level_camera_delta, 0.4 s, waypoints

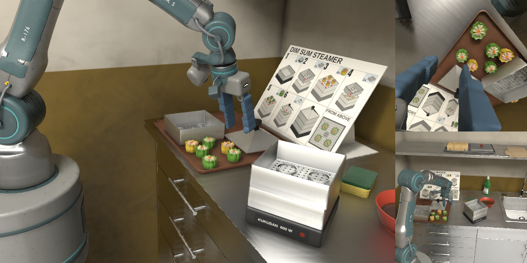R 98 325 880, 19 96 20, -72 0 70, 47. Camera 446, 1 37 93, 100 -2 0

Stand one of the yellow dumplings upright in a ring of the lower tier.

R480534572499464501500
